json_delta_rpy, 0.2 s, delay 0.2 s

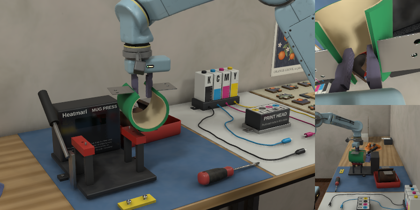R 483 308 203, 0 0 -100, 20 98 0, 22. Camera -409 760 497, 83 -47 -31, -49 -87 0

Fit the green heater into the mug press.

{"arm": {"position": {"x": -3.5, "y": 30.7, "z": -9.8}, "rotation": {"roll": -0.2, "pitch": 0.1, "yaw": 2.6}, "grip": 0.39}}
